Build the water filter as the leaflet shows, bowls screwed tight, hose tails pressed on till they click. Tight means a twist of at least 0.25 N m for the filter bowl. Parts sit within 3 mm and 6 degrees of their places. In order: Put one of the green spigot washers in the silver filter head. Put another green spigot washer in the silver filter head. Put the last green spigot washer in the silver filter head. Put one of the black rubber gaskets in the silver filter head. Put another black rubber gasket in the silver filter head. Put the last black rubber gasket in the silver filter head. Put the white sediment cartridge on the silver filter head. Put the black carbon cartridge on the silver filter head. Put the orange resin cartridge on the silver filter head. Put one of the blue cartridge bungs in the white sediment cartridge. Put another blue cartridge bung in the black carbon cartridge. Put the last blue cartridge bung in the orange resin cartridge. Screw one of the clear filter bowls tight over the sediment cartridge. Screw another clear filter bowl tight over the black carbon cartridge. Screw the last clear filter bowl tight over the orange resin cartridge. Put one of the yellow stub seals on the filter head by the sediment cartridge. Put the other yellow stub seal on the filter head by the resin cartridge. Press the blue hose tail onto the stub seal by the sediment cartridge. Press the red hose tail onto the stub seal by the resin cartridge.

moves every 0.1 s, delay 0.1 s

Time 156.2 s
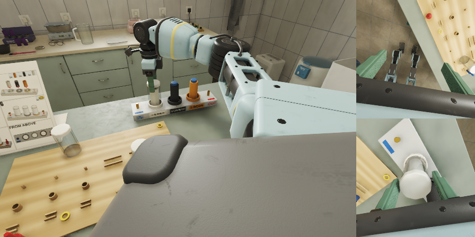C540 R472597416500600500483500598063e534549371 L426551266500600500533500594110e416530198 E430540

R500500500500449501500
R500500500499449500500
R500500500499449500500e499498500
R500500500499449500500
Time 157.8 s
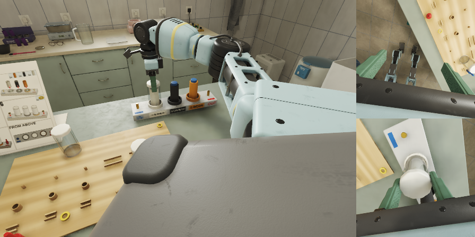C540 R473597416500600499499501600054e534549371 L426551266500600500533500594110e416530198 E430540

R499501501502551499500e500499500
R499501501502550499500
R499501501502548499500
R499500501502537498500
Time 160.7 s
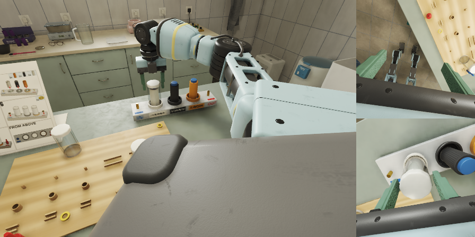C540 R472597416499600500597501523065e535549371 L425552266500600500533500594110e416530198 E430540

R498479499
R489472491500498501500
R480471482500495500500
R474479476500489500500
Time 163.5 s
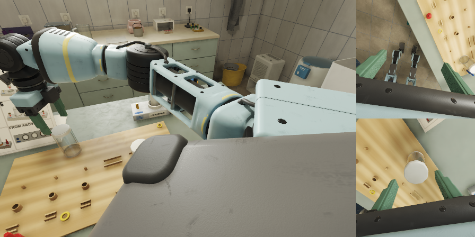C540 R406592352501600500505500600073e482548353 L425552266500600500533500594110e416530198 E430540

R500508500
R501516501501500501500e504504503
R501522501
R501524501
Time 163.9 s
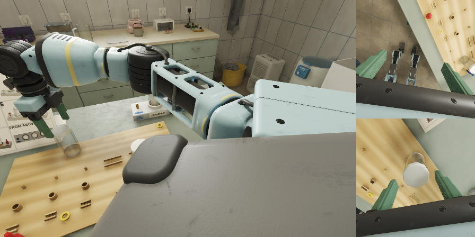C540 R406599353500600500505500600073e483550354 L425552266500600500533500594110e416530198 E430540

R501521500
R500513500
R500506500
hold
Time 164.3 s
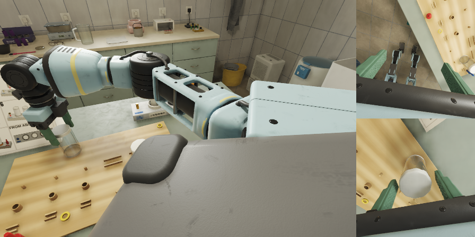C540 R406605353500600500506500600073e483553354 L425552266500600500533500594110e416530198 E430540

hold
R500500500500500500472
hold
hold
hold
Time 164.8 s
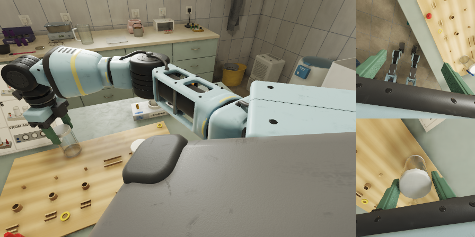C540 R406605353500600500505500600055e483553354 L425552266500600500533500594110e416530198 E430540

hold
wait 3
R501491500
R503480502500499500500
R511471509500497500500
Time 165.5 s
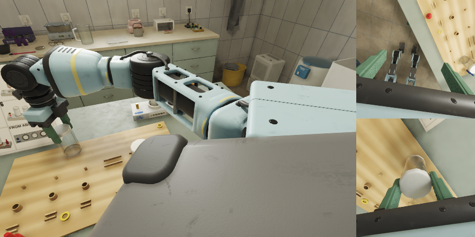C540 R406602353500600500505500600055e484551355 L425552266500600500533500594110e416530198 E430540

R520467515500494500500
R525470519499489500500
R526476520499485500500e523488513
R525480519500483500500
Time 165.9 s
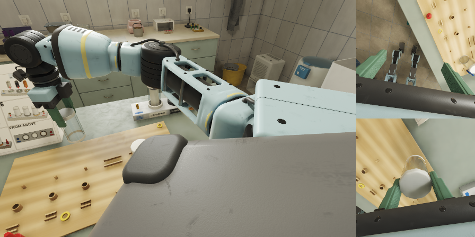C540 R415590360499600500492500600055e493546361 L425552266500600500533500594110e415530198 E430540

R525482518500483500500
R525485518500483499500
R524485519500483499500
R524486519499483500500
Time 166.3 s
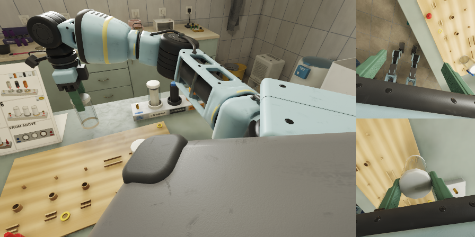C540 R426582368500600500466500594055e502544365 L425552266500600500533500594110e415530198 E430540

R524486518499483500500
R525487518500482500500
R524488518500482500500
R525488518500483500500
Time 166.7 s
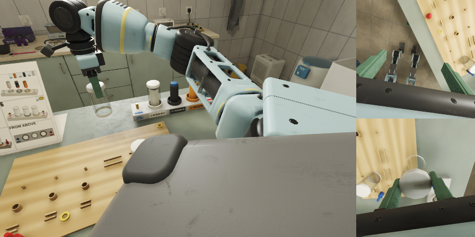C540 R437576377499600500442500581055e512543368 L425552266500600500533500594110e415530198 E430540

R525489518500483500500
R525490519500483499500
R524490519500483500500
R524490518500482500500
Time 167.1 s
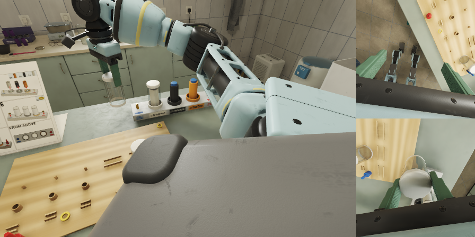C540 R448572385500600500423500563055e520542370 L425552266500600500533500594110e415530198 E430540

R524490518500482500500e517495502
R525491518500483500500
R525491518500483500500
R524492518500483500500 L500500500
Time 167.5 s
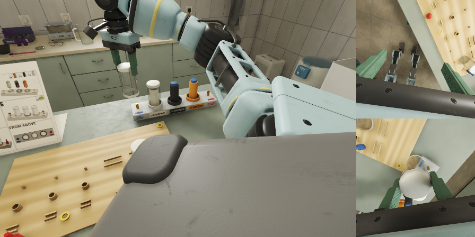C540 R459567393500600500408500540055e527541370 L425552266500600500533500594110e416530198 E430540

R524493518500483500500
R525493518500483499500
R525493519500483500500
R524494518500482500500
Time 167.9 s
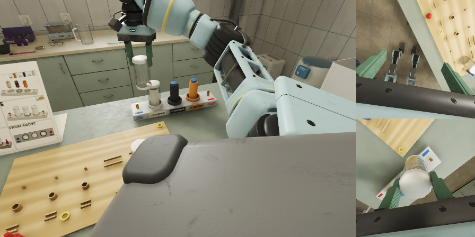C540 R470564402500600500401500515055e533541370 L425552266500600500533500594110e416530198 E430540

R524495518500482500500
R524496518500483500500
R525496518500483500500
R525498518500482500500
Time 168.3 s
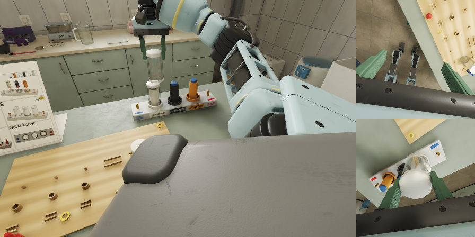C540 R480562410500600500401500488055e538540370 L425552266500600500533500594110e416530198 E430540

R526501519500483500500e511496498
R528506520500486500500
R527511520500490500500
R518516514500495500500
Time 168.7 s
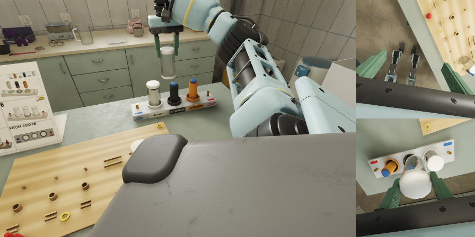C540 R492565419500600500406500465055e543541370 L425552266500600500533500594110e415530198 E430540

R507515506
R502509501
hold
hold
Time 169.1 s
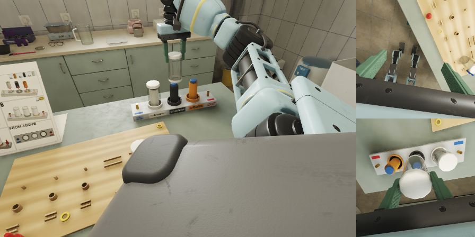C540 R495570422500600500407500462055e545543370 L425552266500600500533500594110e415530198 E430540

hold
R496508505
R494517509
R495526507
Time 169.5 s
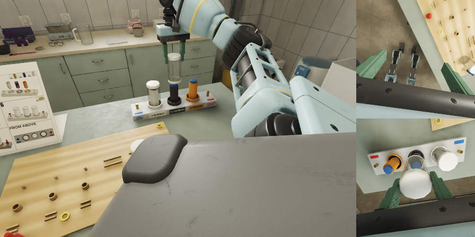C540 R494573424500600500407500462055e543543370 L425552266500600500533500594110e415530198 E430540

R498532503
R501535501501500500500
R501533500
R501527500500500500500
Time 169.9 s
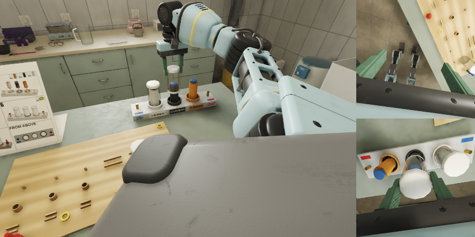C540 R493588424500600500407500462055e546546370 L425552266500600500533500594110e415530198 E430540

R500520500
R500510500
hold
hold
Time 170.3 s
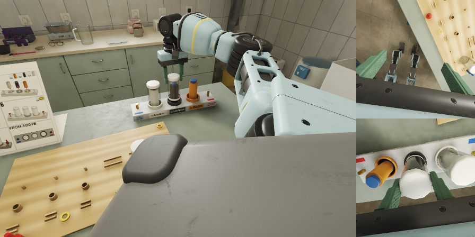C540 R493594424500600500407500462055e547547370 L425552266500600500533500594110e415530198 E430540

R500501499
R500504498
R500505498
R500504499
R500504500
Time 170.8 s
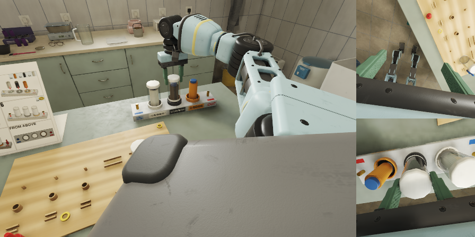C540 R493595424500600500407500462055e547548370 L425552266500600500533500594110e415530198 E430540

R500503500
hold
hold
R500503500500507499500
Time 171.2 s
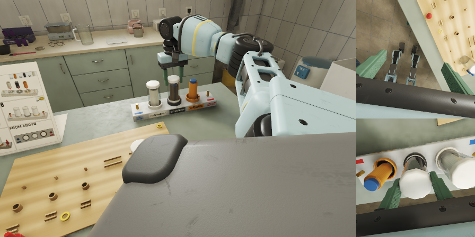C540 R493596424500600500407500462055e547548370 L425553266500600500533500594110e415530198 E430540

R500503500500516499500
R499503501501531500500
R499503501501546500500
R500503501501553500500
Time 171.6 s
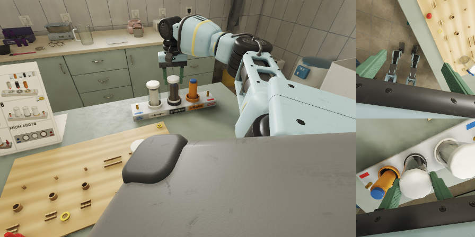C540 R493596424501600499400501507055e547548370 L425552266500600500533500594110e415530198 E430540

R498503501501554500500
R498503501502554500500
R497503501502553500500
R498502501501553501500
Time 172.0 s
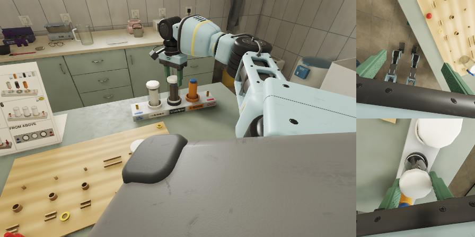C540 R493596424501600499436501577055e546548370 L425552266500600500533500594110e415530198 E430540

R498503501501554501500
R498503501502554501500
R498503501502554500500
R498503502502554500500
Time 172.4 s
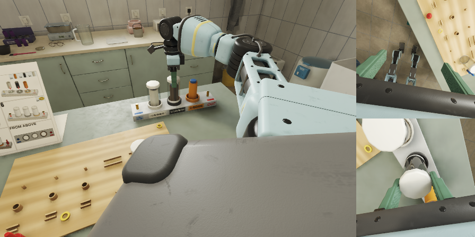C540 R493596423500600499512501599055e547549370 L425552266500600500533500594110e415530198 E430540

R499503503502554500500
R499503503502554500500
R500503503502552500500
R500503502502539499500
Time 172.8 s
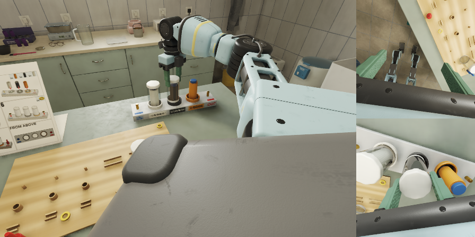C540 R493596424499600499580501560055e547549370 L425552266500600500533500594110e415530198 E430540

R501503502501525499500
R501503501501519499500
R501503501501519499500e501498501
R501503502501518500500
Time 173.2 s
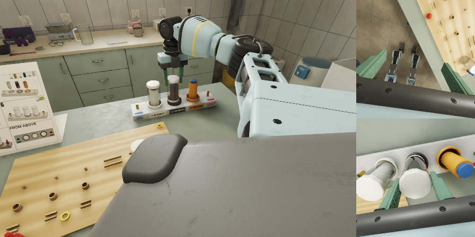C540 R493596424500600500595500530055e547549370 L425553266500600500533500594110e415530198 E430540

R500503502501520500500
R500503501500533499500
R500503501501547499500
R499503501501553499500
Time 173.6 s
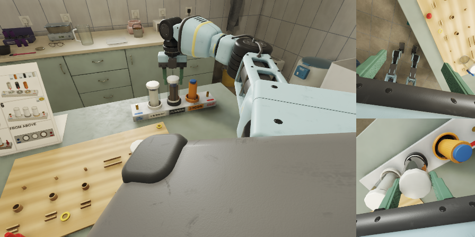C540 R493596424499600500598501482055e547549370 L425553266500600500533500594110e415531198 E430540

R500503501501554499500
R500503501501554499500
R500503501501551500500
R501503501501538500500
